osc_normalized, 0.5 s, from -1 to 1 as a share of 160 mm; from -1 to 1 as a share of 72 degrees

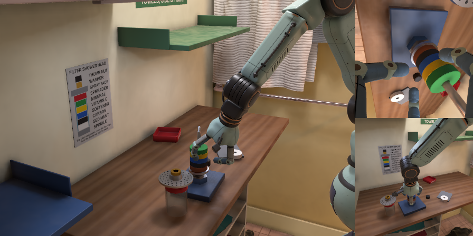R 380 278 121, 38 -15 -91, 85 -32 41, 59, tips 0 -16 133, 42 24 145, -42 24 146. Base. Camera 8 1182 599, 45 -83 -34, -88 -47 -1

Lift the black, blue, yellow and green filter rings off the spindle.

[0.073, -0.018, -0.072, 0.000, 0.000, 0.000, 0.13, 0.000, 0.000, 0.000, 0.010, 0.006, 0.005, -0.006, 0.003, 0.003, 0.000, 0.000, 0.000]
